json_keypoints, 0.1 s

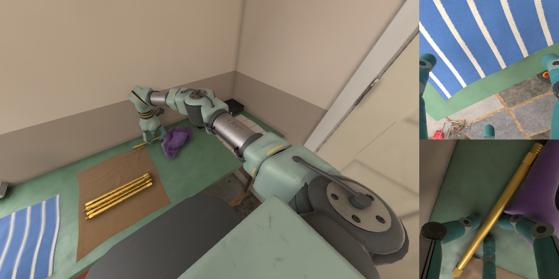R 671 -113 755, 7 0 -100, -100 1 -7, 29, tips 0 -23 147, 19 11 146, -20 12 146. L 346 446 790, 0 0 -100, 0 -100 0, 142, tips 0 82 147, 71 -41 147, -71 -41 147. Base. Head -35 45. Camera 91 -44 1262, 58 -41 -71, -57 -82 0
{"right": {"points": [663.1, -112.8, 875.0, 695.5, -113.2, 756.9, 646.4, -112.8, 753.7], "thumb": [0.0, -22.7, 146.9], "index": [19.4, 11.3, 146.2], "middle": [-19.7, 11.5, 146.2]}, "left": {"points": [346.7, 446.3, 910.5, 346.5, 365.1, 790.6, 346.5, 527.2, 790.3], "thumb": [0.0, 82.0, 146.6], "index": [71.1, -41.0, 146.5], "middle": [-71.1, -41.0, 146.5]}, "base": [0.0, 0.0, 0.000], "head": [-0.611, 0.784]}

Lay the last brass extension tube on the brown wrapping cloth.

{"right": {"points": [666.2, -112.9, 873.6, 699.4, -113.4, 755.6, 649.3, -113.0, 752.1], "thumb": [0.0, -22.9, 147.0], "index": [20.4, 10.8, 146.5], "middle": [-20.0, 11.3, 146.9]}, "left": {"points": [346.8, 446.2, 910.4, 346.6, 365.0, 790.4, 346.6, 527.1, 790.3]}}
